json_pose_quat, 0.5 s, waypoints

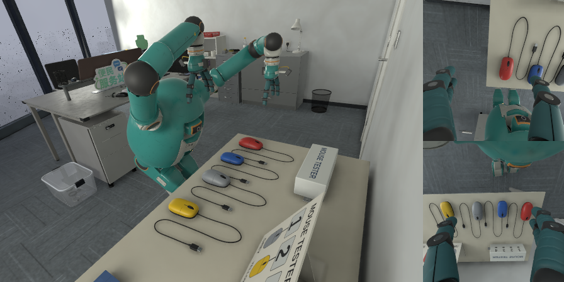R 285 -107 319, 0 0 -100, 0 100 0, 126, tips 0 -75 146, 12 74 147, -12 74 147. L 480 165 237, 0 0 -100, 0 -100 0, 126, tips 0 75 145, 12 -74 147, -12 -74 147. Base. Camera 800 -821 589, -49 73 -48, 85 52 -8
{"right": {"position": [0.285, -0.107, 0.319], "rotation": [0.000, 0.000, -1.000, -0.001], "gripper": 0.126, "thumb": [0.000, -0.075, 0.146], "index": [0.012, 0.074, 0.147], "middle": [-0.012, 0.074, 0.147]}, "left": {"position": [0.480, 0.165, 0.237], "rotation": [0.000, 1.000, 0.001, 0.000], "gripper": 0.126, "thumb": [0.000, 0.075, 0.145], "index": [0.012, -0.074, 0.147], "middle": [-0.012, -0.074, 0.147]}, "base": [0.000, 0.000, 0.000]}

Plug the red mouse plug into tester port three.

{"right": {"position": [0.285, -0.106, 0.319]}, "left": {"position": [0.479, 0.165, 0.237]}, "base": [0.015, 0.042, 0.242]}
